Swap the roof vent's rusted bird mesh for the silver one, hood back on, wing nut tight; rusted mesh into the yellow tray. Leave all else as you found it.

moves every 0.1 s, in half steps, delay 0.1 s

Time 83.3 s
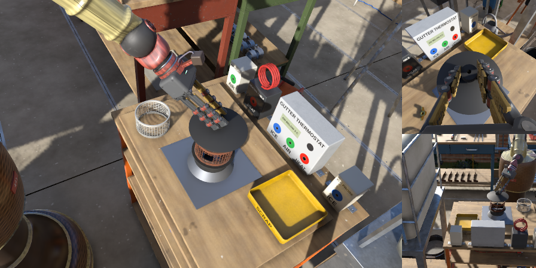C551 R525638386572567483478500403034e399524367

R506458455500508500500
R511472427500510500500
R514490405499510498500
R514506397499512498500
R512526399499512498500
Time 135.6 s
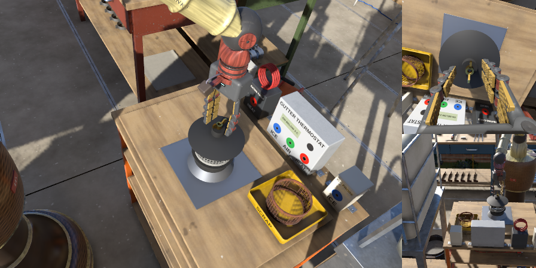C551 R527646386500600500417500556055e435528366

R498496499500388500500
R498496499500390500500
R498496499500390500500
R498496499500390500500
R498496499500390500500
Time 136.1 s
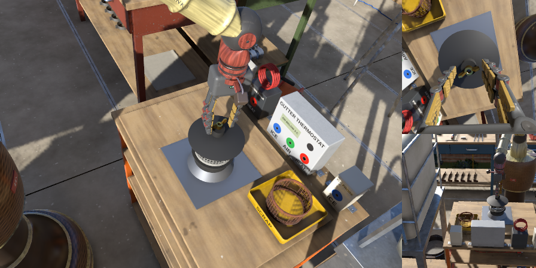C551 R527646386500600500406500466055e435528366

R498496499500388500500
R498496499500388500460
R498496499500390500460
R498496499500398500460
R499496498500436500500
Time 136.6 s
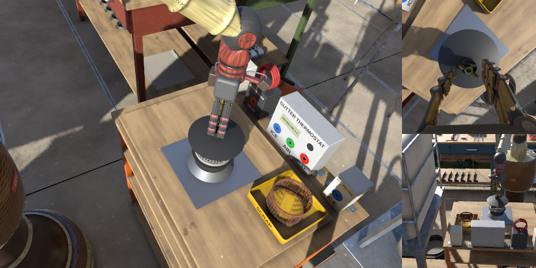C551 R526646386500600500490500401055e435528366

R499496498500476500500
R497498497502496499460
R497496497502500499460
R497496497500500500464
hold
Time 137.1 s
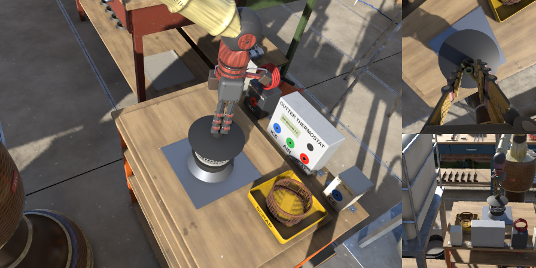C551 R526646386500600500501500400024e435528366

hold
R499496498500502500500
Re513502503
hold
hold
